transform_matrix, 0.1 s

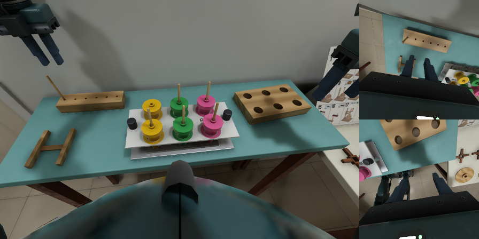R 367 -333 197, 0 0 -100, 12 -99 0, 68. L 503 346 195, 0 0 -100, 11 -99 0, 26. Base. Head 0 50. Camera 106 0 418, 64 0 -77, 0 -100 0
right matrix: 0.993 0.121 -0.003 0.367 0.121 -0.993 0.002 -0.333 -0.003 -0.003 -1.000 0.197; gripper: 0.068
left matrix: 0.994 0.109 -0.004 0.503 0.109 -0.994 -0.003 0.346 -0.004 0.002 -1.000 0.195; gripper: 0.026
base: 0.000 0.000 0.000
head: 0.002 0.873

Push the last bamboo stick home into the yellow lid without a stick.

right matrix: 0.993 0.121 -0.004 0.367 0.121 -0.993 0.002 -0.334 -0.003 -0.002 -1.000 0.197
left matrix: 0.994 0.109 -0.002 0.513 0.109 -0.994 0.000 0.387 -0.002 -0.001 -1.000 0.177
